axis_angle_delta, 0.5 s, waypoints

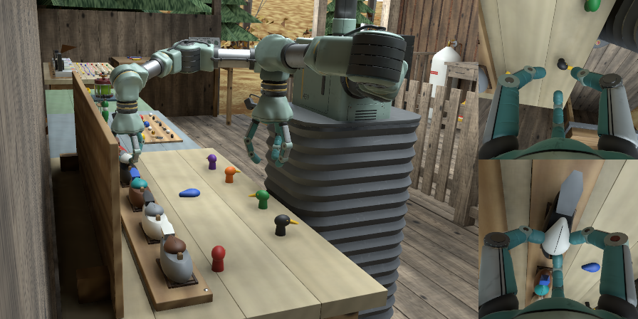R 607 -188 77, -1 -1 -100, -96 28 0, 36, tips 0 -29 132, 22 13 133, -21 11 132. L 341 225 185, -1 0 -100, -71 -70 0, 46, tips 0 31 146, 27 -16 146, -27 -16 146. Base. Camera 829 1241 507, -36 -89 -28, -93 36 4

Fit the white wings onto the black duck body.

right position: 0.0 0.1 -1.4; rotation: -0.61 0.15 0.77 0.5; gripper: 2.2; thumb: 0.0 2.3 -1.5; index: -2.3 -2.1 -2.3; middle: 2.1 -1.6 -1.7
left position: 0.0 0.0 0.0; gripper: 4.7; index: 0.0 0.0 0.0; middle: 0.0 0.0 0.0
base: 0.0 0.0 0.0
